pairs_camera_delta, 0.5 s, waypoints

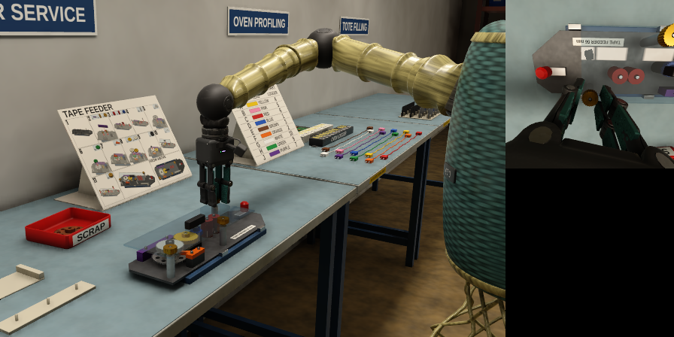R -93 68 1300, -2 97 25, -71 16 -68, 30. Base. Camera 488, 2 -97 -25

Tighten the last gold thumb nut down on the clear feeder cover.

position x=-1 y=+0 z=+0 rotation rx=+1.1 ry=-57.1 rz=-15.0 | base forward=+0 left=+0 turn_left=+0.0
